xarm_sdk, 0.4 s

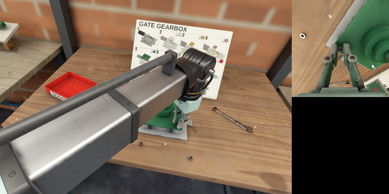R 755 -48 68, 0 0 -100, 37 93 0, 12. Base. Camera 384 -172 512, 59 44 -68, 64 -76 6
arm.set_servo_cartesian([754.5, -48.3, 67.9, -179.8, -0.1, 158.3])
arm.set_gripper_position(109)
base.move(0.0, 0.0, 0.0)

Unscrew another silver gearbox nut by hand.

arm.set_gripper_position(243)
